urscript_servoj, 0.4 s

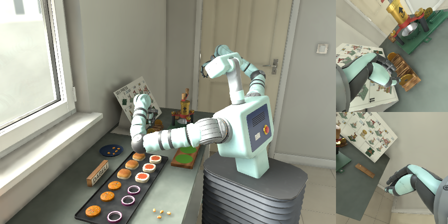R joints 88 97 -38 88 131 -99 34, 554 -414 1089, 0 1 -100, 96 26 0, 5, tips 12 31 105, 18 48 105, 3 48 105. L joints 73 49 -32 97 108 -89 15, 585 94 893, 3 -6 -100, -43 90 -7, 19, tips 13 -23 104, 18 -55 105, 4 -55 105. Torso joints 129. Base. Camera -438 1160 1531, 60 -71 -36, -76 -65 1
servoj([1.5364, 1.6864, -0.6665, 1.5284, 2.2893, -1.7321, 0.6018]) # right
rq_move(240) # right
set_thumb([0.012, 0.031, 0.105]) # right
set_index([0.018, 0.048, 0.105]) # right
set_middle([0.003, 0.048, 0.105]) # right
servoj([1.2716, 0.8474, -0.5649, 1.6936, 1.8803, -1.5553, 0.2534]) # left
rq_move(194) # left
set_thumb([0.013, -0.023, 0.104]) # left
set_index([0.018, -0.055, 0.105]) # left
set_middle([0.004, -0.055, 0.105]) # left
set_torso([0.129])
set_base([0.000, 0.000, 0.0000])

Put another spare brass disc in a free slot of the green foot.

rq_move(239) # right
set_thumb([0.012, 0.030, 0.105]) # right
set_index([0.018, 0.048, 0.106]) # right
set_middle([0.003, 0.049, 0.105]) # right
servoj([1.2243, 0.8318, -0.5681, 1.6939, 1.8343, -1.5208, 0.2176]) # left
set_base([0.000, 0.000, -0.0006])
